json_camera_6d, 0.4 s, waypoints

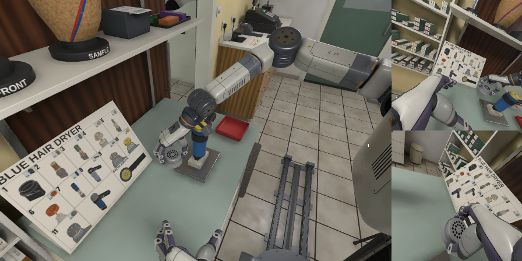R -80 94 723, -2 77 64, -95 19 -26, 57, tips 15 11 124, 24 83 125, 6 84 125, -10 43 56, -22 42 51. L -10 219 447, 8 -17 98, 99 9 -6, 96, tips 15 12 123, 21 -106 124, 4 -106 125, -13 -107 122, -28 -104 102. Base. Camera 688, 3 -77 -64
{"right": {"position": [-0.080, 0.094, 0.723], "rotation": [0.323, 0.613, -0.721, -0.946, 0.190, -0.262], "gripper": 0.057, "thumb": [0.015, 0.011, 0.124], "index": [0.024, 0.083, 0.125], "middle": [0.006, 0.084, 0.125], "ring": [-0.010, 0.043, 0.056], "little": [-0.022, 0.042, 0.051]}, "left": {"position": [-0.010, 0.219, 0.447], "rotation": [0.081, -0.980, -0.180, 0.994, 0.094, -0.064], "gripper": 0.096, "thumb": [0.015, 0.012, 0.123], "index": [0.021, -0.106, 0.124], "middle": [0.004, -0.106, 0.125], "ring": [-0.013, -0.107, 0.122], "little": [-0.028, -0.104, 0.102]}, "base": [0.000, 0.000, 0.000]}

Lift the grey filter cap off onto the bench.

{"right": {"position": [-0.103, 0.167, 0.757], "rotation": [-0.045, 0.642, -0.766, -0.998, -0.055, 0.013], "gripper": 0.042, "thumb": [0.018, 0.046, 0.117], "index": [0.022, 0.065, 0.123], "middle": [0.006, 0.066, 0.122], "ring": [-0.010, 0.043, 0.055], "little": [-0.021, 0.041, 0.051]}, "left": {"position": [-0.010, 0.219, 0.447], "rotation": [0.081, -0.980, -0.180, 0.994, 0.094, -0.064], "gripper": 0.096, "thumb": [0.015, 0.012, 0.123], "index": [0.021, -0.106, 0.124], "middle": [0.004, -0.106, 0.125], "ring": [-0.013, -0.107, 0.122], "little": [-0.028, -0.104, 0.102]}, "base": [0.000, 0.000, 0.000]}
